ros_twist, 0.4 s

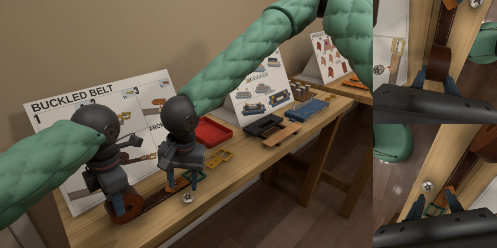R 563 -257 39, 0 0 -100, 93 36 0, 50. L 654 -108 59, 0 1 -100, -93 36 0, 38. Camera 325 102 470, 46 -74 -50, -86 -51 -2

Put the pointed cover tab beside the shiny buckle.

right_twist: {linear: {x: 0.056, y: -0.030, z: -0.007}, angular: {x: 0.01, y: 0.01, z: -1.34}}
right_gripper: {position: 0.050}
left_twist: {linear: {x: 0.000, y: 0.000, z: 0.000}, angular: {x: 0.00, y: 0.00, z: 0.00}}
left_gripper: {position: 0.000}
